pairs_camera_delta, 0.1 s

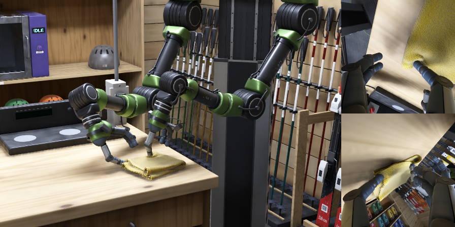R -143 131 1883, 75 60 29, 35 -72 60, 65, tips 0 -42 146, 12 41 146, -12 41 146. L -45 116 1953, -6 82 56, -57 44 -70, 67, tips 0 43 146, 12 -41 147, -12 -41 147. Camera 1561, 0 -97 -26

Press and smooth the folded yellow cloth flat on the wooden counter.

R: position x=+0 y=+0 z=+0 rotation rx=+0.3 ry=+0.0 rz=+0.0 grip=+2 thumb thumb_x=+0 thumb_y=-1 thumb_z=+0 index index_x=+0 index_y=+0 index_z=+0 middle middle_x=+0 middle_y=+1 middle_z=+0 | L: position x=+1 y=+0 z=+1 rotation rx=+0.1 ry=+0.0 rz=+0.0 grip=-1 thumb thumb_x=+0 thumb_y=+0 thumb_z=-1 index index_x=+0 index_y=+1 index_z=+0 middle middle_x=+0 middle_y=+0 middle_z=+0
